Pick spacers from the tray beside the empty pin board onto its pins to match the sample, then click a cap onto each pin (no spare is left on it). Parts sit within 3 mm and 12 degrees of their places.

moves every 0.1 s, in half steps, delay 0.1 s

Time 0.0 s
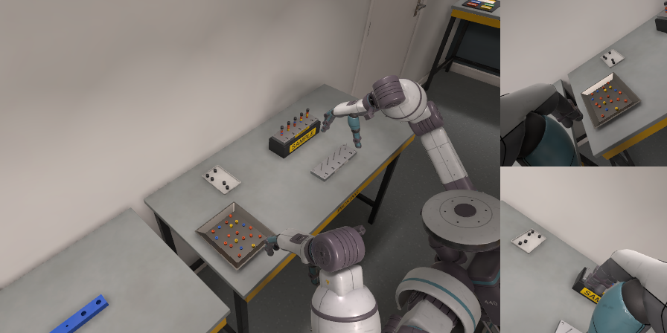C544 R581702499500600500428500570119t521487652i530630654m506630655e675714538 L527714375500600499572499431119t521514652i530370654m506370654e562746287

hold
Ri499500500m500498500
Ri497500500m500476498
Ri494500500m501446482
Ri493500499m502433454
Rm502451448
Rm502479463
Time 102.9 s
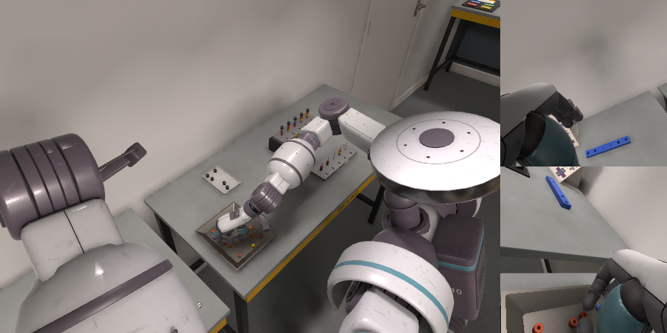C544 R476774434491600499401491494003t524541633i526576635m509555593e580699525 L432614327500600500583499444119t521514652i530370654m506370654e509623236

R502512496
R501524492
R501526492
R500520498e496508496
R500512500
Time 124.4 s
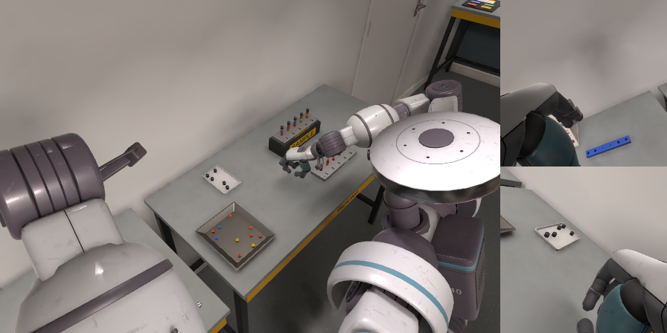C544 R538762508492600505414490550004t524541634i526576635m508554593e677681524 L432614327500600499583499444119t521514652i530370654m506370654e509623236

R410506438500476500500
R412510436500476500500
R410510434500476502500
R410510434500476502500e389514519
R412512434498476500500e389510513
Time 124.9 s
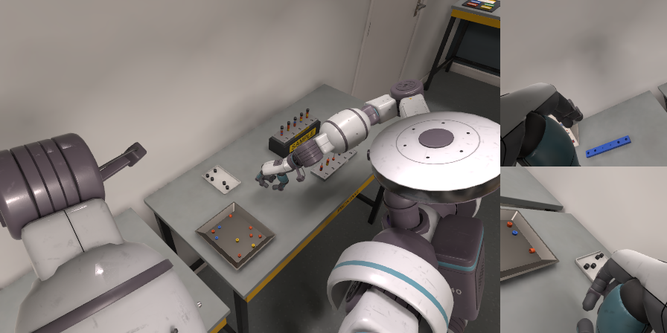C544 R514765491491600503405490530004t524541634i526576635m508554593e648686533 L432614327500600499583499444119t521514652i530370654m506370654e509623236

R410510436498478500500e388512507
R410510436500478502500e392512503
R410512436500476502500e391510497
R410512436500476502500e394508492
R412514436498476502500e396510486
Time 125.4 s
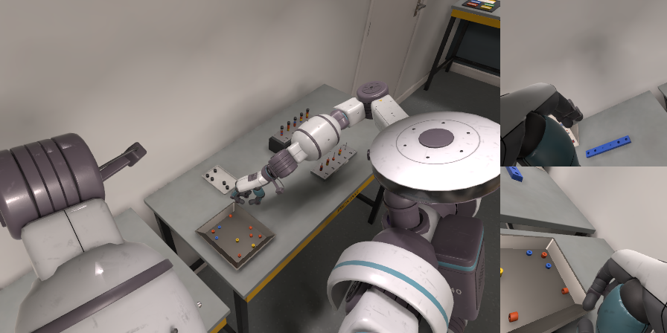C544 R489768473491600501401491508004t524541634i526576635m508554593e617688535 L431614327500600499583499444119t521514652i530370654m506370654e509623236

R412514436500476502500e395508480
R412514438500478500500e396506476
R414512440500480502500e402506471
R423514445498484502500e414508470
R441512457498490502500e435508475
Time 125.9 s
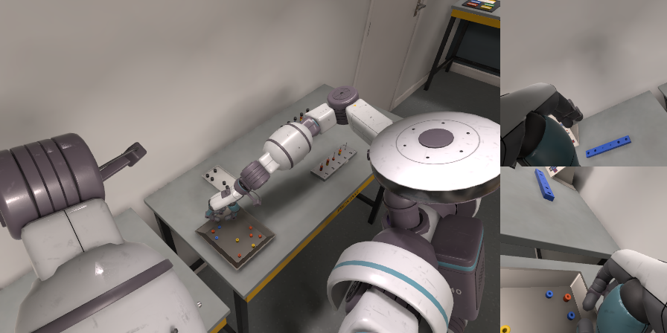C544 R466772456491600500401491488004t524541634i526576635m508554593e588690529 L431614327500600499583499444119t521514652i530370654m506370654e509623236

R461510472
R482506488
hold
R502500502500500500500
hold
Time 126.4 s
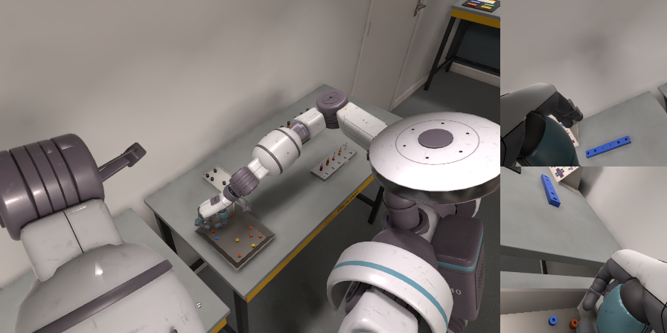C544 R459773450490600499402490485004t524541634i526576635m508554593e577691525 L432614327500600500583499444119t521514652i530370654m506370654e509624236

hold
R500512496
R501524494
R502526496
R500520498
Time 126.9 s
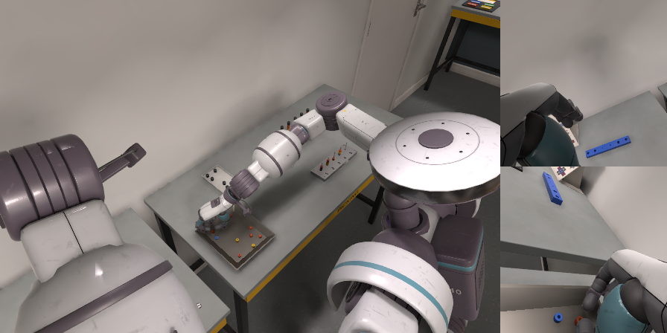C544 R459777450491600499402491485004t524541634i526576635m508554593e577693524 L431614327500600500583499444119t521514652i530370654m506370654e509624236

R500512500
hold
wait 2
Rt500504500i500497500
Rt501505500i501495500
Rt500505500
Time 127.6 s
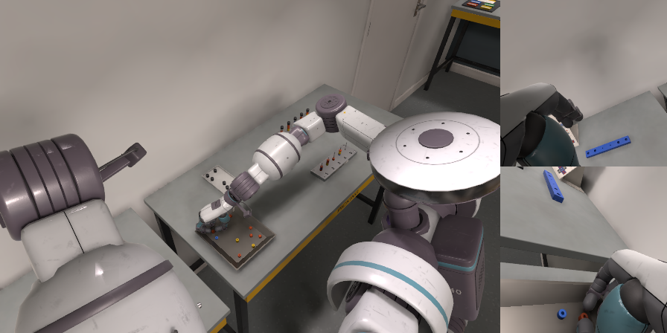C544 R459779450491600499402491485003t524541634i527575635m508554593e577695524 L432614327500600500583499444119t521514652i530370654m506370654e509624236

Rt500504500i500495500
Rt500499500i500498500
Rt500500499i500498499m500500499
Rt501502498i501497498m500500496
hold
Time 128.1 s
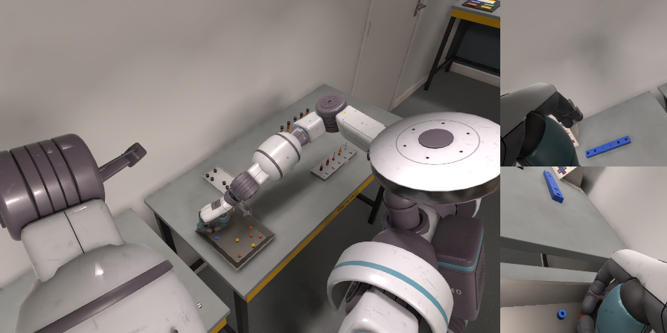C544 R459779449491600499402490485000t524545634i527571636m508554593e577695524 L432614327500600500583499444119t521514652i530370654m506370654e509624236

R500496500t501504498i501497498m500500496
R500488500m500500496
R502480504m500500496
R511474509m500500496
R529474523500504500500e532476516
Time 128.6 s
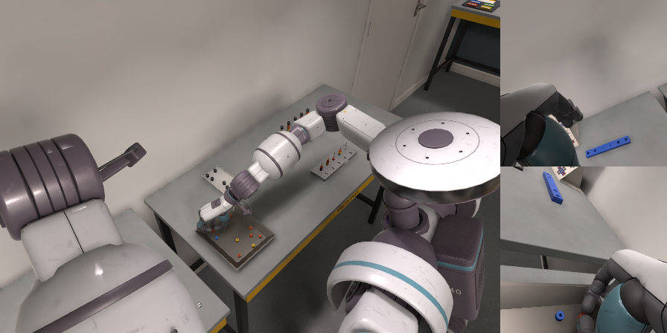C544 R459776450491600499402490485000t524545633i528571635m508554586e577694524 L431614327500600500583499444119t521514652i530370654m506370654e509624236

R553476540500508500500m500500496
R573478552500514500500
R583480559500518500500e594492529
R586484562500522500500e600490527
R586486562500522498500e601492520
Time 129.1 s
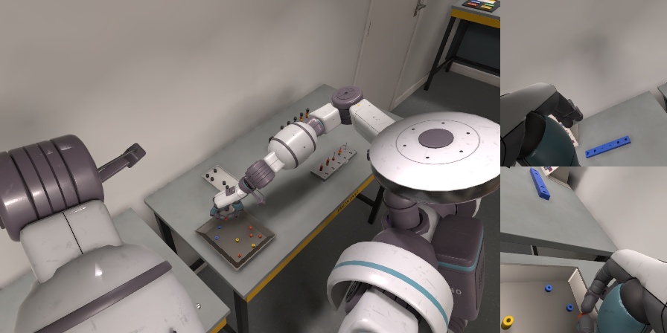C544 R474770461490599500401490494000t524545633i528571635m508554581e595690531 L431614327500600500583499444119t521514652i530370654m506370654e508624236

R586488562500522498500e603492516
R584488563500522498500e602490512
R586490562500524498500e604490508
R586488564500524498500e605488502
R588490564500522498500e606486496
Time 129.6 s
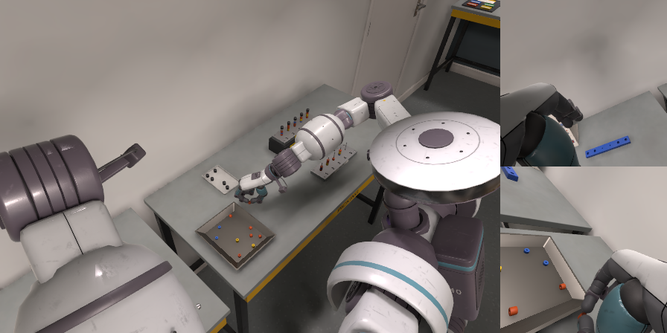C544 R497766478490599501402490516000t524545633i528571635m508554581e624688535 L431614327500600500583500444119t521514652i530370654m506370654e509624236

R586490562502522500500e606486492
R586490562502522500500e605486486
R586490562500522498500e602484480
R586490562500522498500
R586492562500524498500
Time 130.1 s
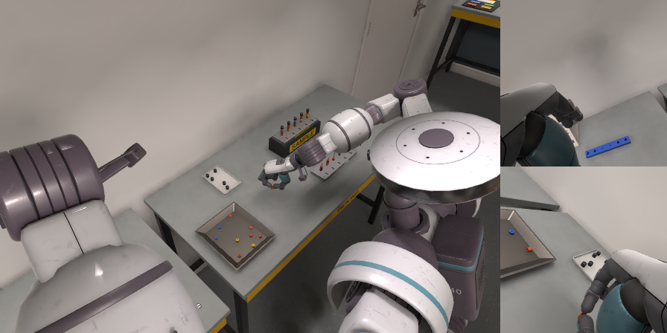C544 R521764495490599503407490536000t524545633i528571635m508554581e653684532 L431614327500600500583500444119t521514652i530370654m506370654e509624236

R586494562500524498500
R586492562500522500500
R586494562500522500500
R586494562502522498500
R586494562502522498500
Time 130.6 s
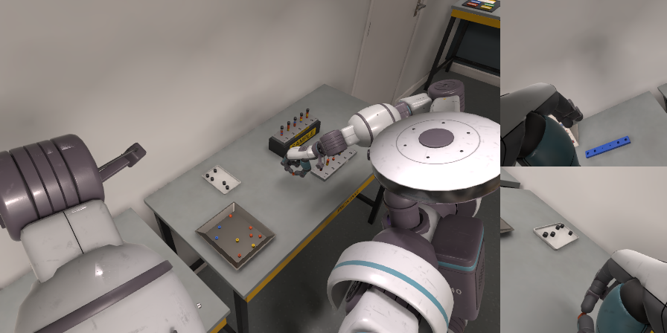C544 R544762512491599505417490555000t524545633i528571635m508554581e681680522 L432614327500600500583500444119t521514652i530370654m506370654e509624236

R586494562500522500500
R586496562500524500500e578488447
R586496562500524498500e572494445
R586498562500522498500
R586498564500522500500
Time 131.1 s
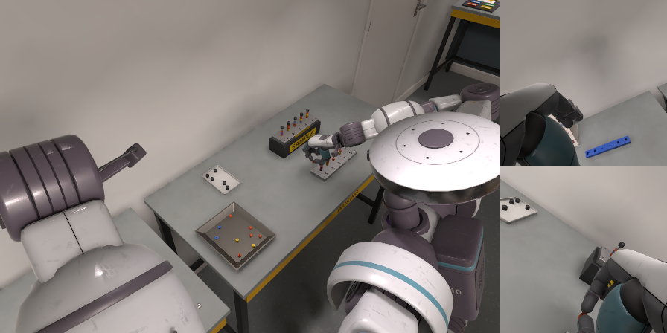C544 R568760529493600506431490571000t524545633i528571635m508554581e702676507 L431614327500600500583499444119t521514652i530370654m506370654e508624236

R584500563502522500500
R579504557502518500500
R566508547500512498500e534492464
R546512533500506498500e523500475
R524510519e509500489
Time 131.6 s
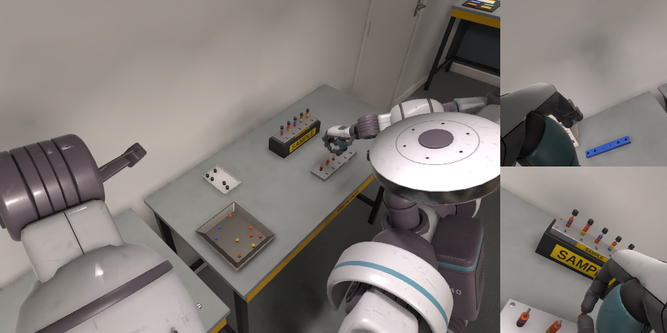C544 R589761545494600507444491582000t524545633i528571635m508554581e715672494 L432614327500600500583500444119t521514652i530370654m506370654e509624236

R509508507
hold
hold
hold
R502506500
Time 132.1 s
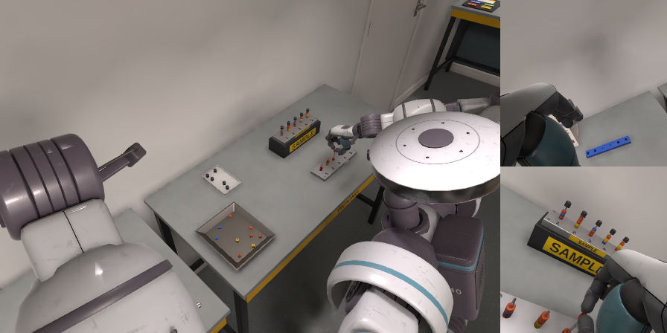C544 R592762548494600508444491583000t524545633i528571635m508554581e716672493 L431614327500600500583499444119t521514652i530370654m506370654e509623236

R502512500
R502514500
R500516500
R498524500
R498532500
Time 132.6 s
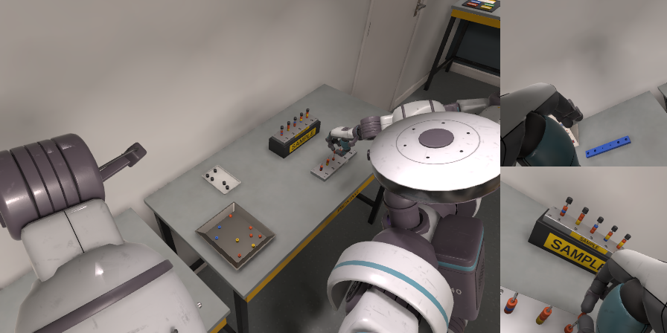C544 R593765548494600508444491583000t524545633i528571635m508554581e716672494 L432614327500600500583499444119t521514652i530370654m506370654e509623236

R500534500
R500530500
R500520500
hold
Rt500503499i500496498m500501500
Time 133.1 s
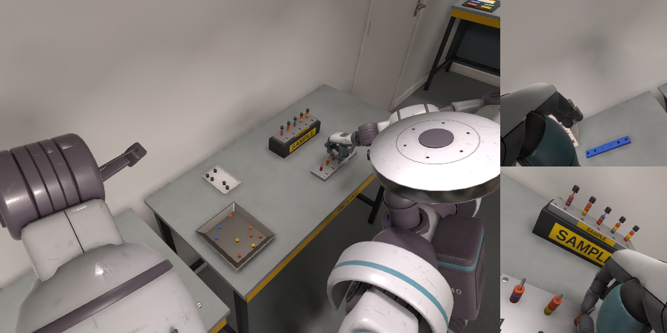C544 R593773548494600508444491582000t524545633i528571635m508554581e714673496 L432614327500600500583499444119t521514652i530370654m506370654e509623236

hold
Ri500497499
Rt500501500i500499500
Rt500499500i501500500m500499500
Ri500501500
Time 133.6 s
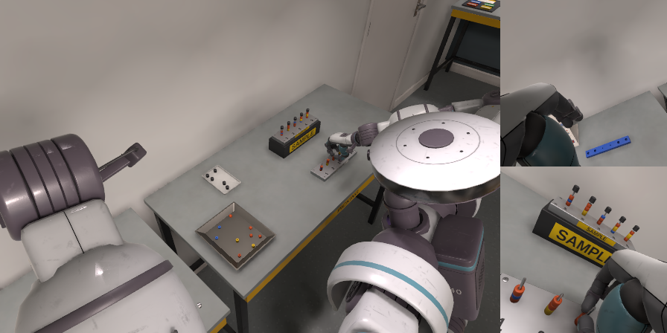C544 R593773548494600508444491583000t524545633i527571636m508555581e714673496 L432614327500600500583499444119t521514652i530370654m506370654e509623236

Rt500498500i500502500
Rt500498500i499504500m500500502
Rt500498500m500500506
Rt500498500m500500508
Ri500501500m500500508
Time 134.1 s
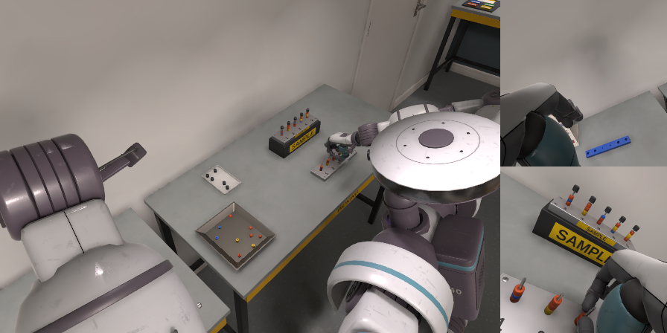C544 R593773548494600508444491583001t524542633i527574635m508554583e714673496 L432614327500600500583499444119t521514652i530370654m506370654e509623236

Rm500500503
Rm500500503
Rm500500502
R500498500m500500503
R500484500
R500468500
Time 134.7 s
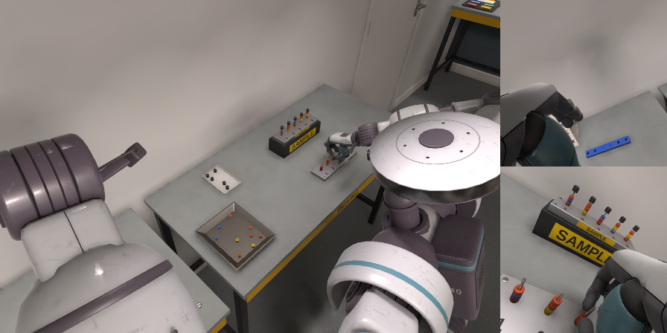C544 R593773548494600508444491583003t524541633i527575635m508554593e714673496 L432614327500600500583499444119t521514652i530370654m506370654e509623236

R498456498e511498487
R491454493e511502489
R470462481
R444476466500498500500
R420486455500496500500
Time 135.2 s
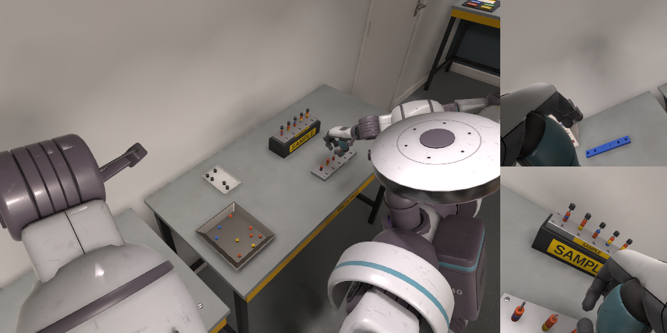C544 R588762545494600508444490582003t524541633i527575635m508554593e715673495 L432613326500600500583500444119t521514652i530370654m506370654e509623236

R409494448500494500500
R407498442500494500500
R407500442500494500500
R406502441500494500500
R408504440500494500500
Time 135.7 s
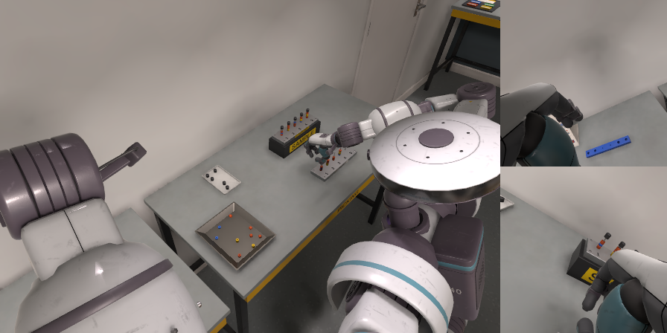C544 R564761530494600507440490579003t524541633i527575635m508554593e698676511 L432614327500600499583499444119t521514652i530370654m506370654e509623236

R408506440500494500500
R408506438500494500500
R410506436500492500500e387514551
R412508436500492500500e380514544
R412506436500494500500e378516539
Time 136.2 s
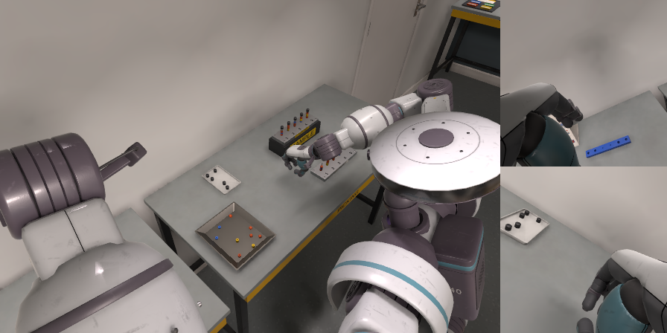C544 R539762513493600507435490576003t524541633i527575635m508554593e670682527 L431614327500600499583499444119t521514652i530370654m506370654e509623236

R414510434500494500500
R414508434500494500500
R415510431500494500500e375520517
R417510429500494500500e374518509
R417510427500494500500e375520503
